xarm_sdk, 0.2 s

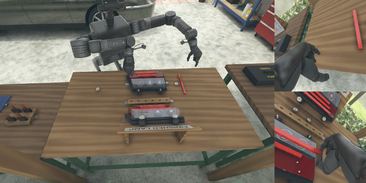R 460 -50 114, 1 2 -100, 84 -54 0, 1, tips 17 35 106, 19 57 109, 7 45 63, -10 43 55, -22 42 51. L 574 463 73, 0 0 -100, -100 -1 0, 47, tips 15 -5 125, 15 -89 126, 6 -43 74, -10 -40 66, -21 -39 60. Base. Camera 1078 -396 783, -54 34 -77, 54 84 -1
right.set_servo_cartesian([460.2, -50.3, 114.0, 180.0, -1.2, 57.0])
right.set_gripper_position(13)
right.move_thumb(16.9, 34.5, 106.4)
right.move_index(18.8, 56.9, 108.5)
right.move_middle(6.6, 45.1, 62.8)
right.move_ring(-9.8, 43.4, 55.5)
right.move_little(-21.7, 41.8, 50.7)
left.set_servo_cartesian([573.5, 463.0, 72.5, 179.9, -0.1, -89.6])
left.set_gripper_position(414)
left.move_thumb(15.1, -4.5, 124.6)
left.move_index(15.1, -89.2, 125.8)
left.move_middle(5.9, -43.5, 74.0)
left.move_ring(-9.6, -39.9, 66.1)
left.move_little(-21.0, -39.3, 59.7)
base.move(0.0, 0.0, 0.0)

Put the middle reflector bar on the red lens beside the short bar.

right.set_servo_cartesian([443.2, -9.9, 95.1, 180.3, -1.4, 56.5])
right.set_gripper_position(4)
right.move_thumb(19.7, 53.2, 95.6)
right.move_index(22.5, 39.0, 96.4)
right.move_middle(6.6, 44.6, 63.5)
right.move_ring(-9.9, 43.7, 55.3)
right.move_little(-21.3, 41.7, 50.7)
left.set_servo_cartesian([573.3, 463.3, 72.7, 180.0, -0.1, -89.6])
left.move_thumb(15.3, -4.6, 124.6)
left.move_index(15.1, -89.4, 125.8)
left.move_middle(5.7, -43.5, 74.1)
left.move_ring(-9.7, -39.9, 65.9)
left.move_little(-20.7, -39.3, 59.7)
base.move(-0.2, 0.1, 0.0)
